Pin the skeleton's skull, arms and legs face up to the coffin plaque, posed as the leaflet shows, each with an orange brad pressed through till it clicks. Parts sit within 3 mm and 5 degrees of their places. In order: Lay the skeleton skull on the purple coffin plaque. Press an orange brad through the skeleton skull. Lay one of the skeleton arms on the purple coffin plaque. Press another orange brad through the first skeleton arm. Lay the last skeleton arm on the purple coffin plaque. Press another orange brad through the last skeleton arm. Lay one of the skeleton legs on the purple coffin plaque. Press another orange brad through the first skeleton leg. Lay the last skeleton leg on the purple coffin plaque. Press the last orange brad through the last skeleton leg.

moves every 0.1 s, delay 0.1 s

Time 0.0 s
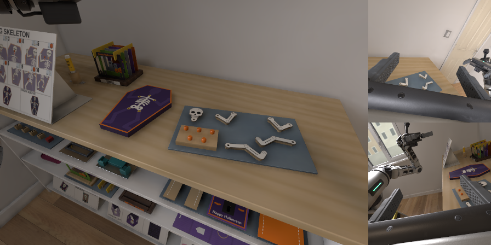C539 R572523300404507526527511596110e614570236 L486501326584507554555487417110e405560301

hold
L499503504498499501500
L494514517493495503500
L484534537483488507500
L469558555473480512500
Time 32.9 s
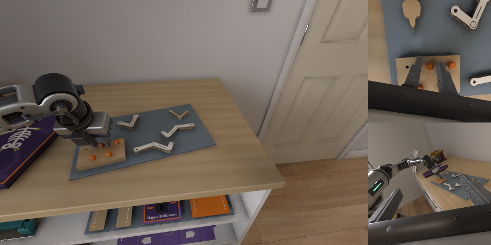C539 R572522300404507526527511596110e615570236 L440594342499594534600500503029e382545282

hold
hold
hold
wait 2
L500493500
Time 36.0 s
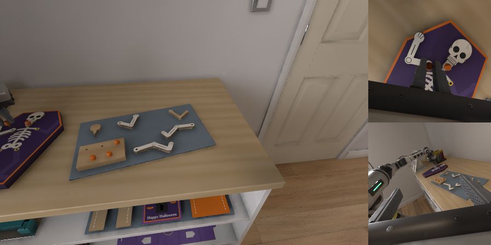C539 R572522300404507526527511596110e615570236 L362587361480594528582500558014e376538273

L500505499
L500505500
L500504500
L500504500
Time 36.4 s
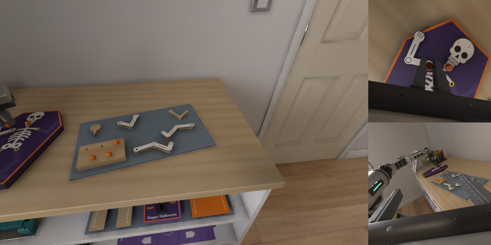C539 R572522300404507526527511596110e615570236 L362589361480594527582500558014e376538273

L500504500
L500506500
L500507500
L500507500
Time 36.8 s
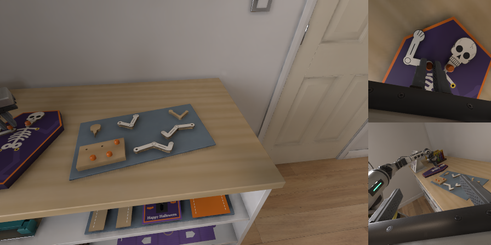C539 R572522300404507526527511596110e615570236 L362591361480594527582500558014e376539273

L500507500
L500507500
L500508500
L500510500
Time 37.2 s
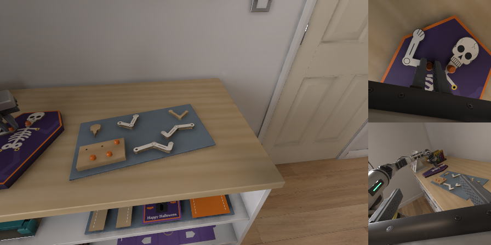C539 R572522300404507526527511596110e614570237 L362593361480594528582500558014e376539274

L500512500
hold
hold
L500507500
L500503500
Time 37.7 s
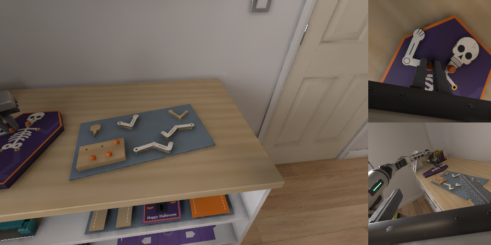C539 R572523300404507526527511596110e614570237 L362593361480594529581500558014e376539274

L500501500
L500499500
L500498500
hold
hold
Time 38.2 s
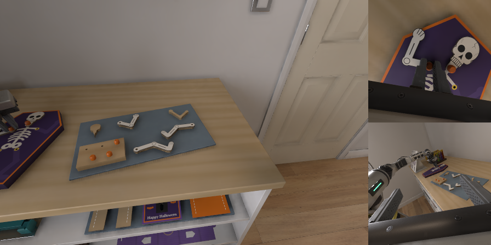C539 R572522300404507526527511596110e615570236 L362593360480594527582500558014e376539273

L500498500500500500512
hold
hold
hold
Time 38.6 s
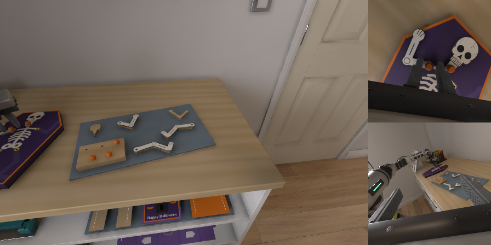C539 R572522300404507526527511596110e615570236 L362593361480594527582500558026e376539273

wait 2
L501491500
L504481501500501500500
L517475503500504500500
L532475505500507500500
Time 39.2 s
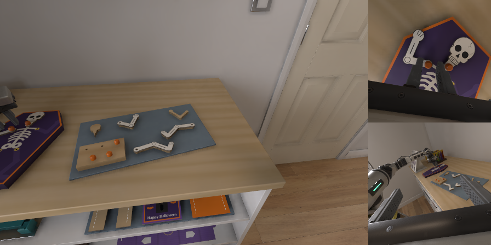C539 R572522300404507526527511596110e615570236 L363590361481594527582500558026e376538273

L545484507500510500500
L553494508500512500500e504501509
L557500509500513500500
L558500509500513500500
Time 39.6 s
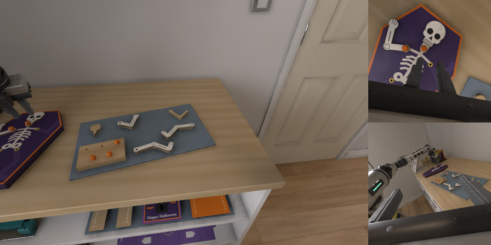C539 R572523300404507526527511596110e615570236 L381582363484594530589500545026e377539276

L558501508500512500500
L558500509500512499500
L558500509500513499500
L557500509500513500500
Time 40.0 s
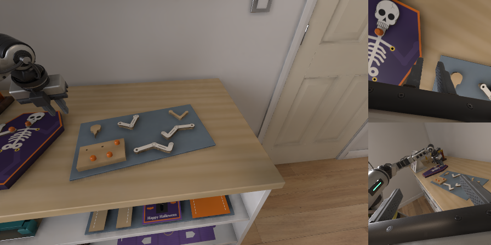C539 R572523300404507526527511596110e614571236 L406582366490594533596500528026e382543284

L557501508500513500500
L557500508500513500500
L557500508500513500500e524504525
L556501508501513500500
